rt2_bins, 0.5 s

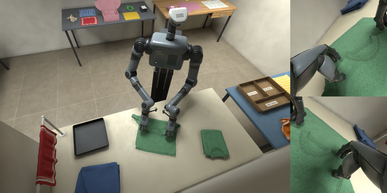R 529 -74 31, 3 1 -100, 100 0 3, 52, tips 17 13 123, 27 81 125, 6 81 125, -16 81 121. L 536 129 33, 3 -1 -100, -100 1 -3, 52, tips 17 -13 124, 27 -81 124, 6 -81 124, -16 -81 121. Base. Camera 1076 -12 1252, -58 -9 -81, -20 98 4

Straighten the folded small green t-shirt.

0 128 128 125 128 128 128 116 128 128 128 128 128 128 128 128 128 128 128 128 128 128 125 128 128 128 118 128 128 128 128 128 128 128 128 128 128 128 128 128 128 128
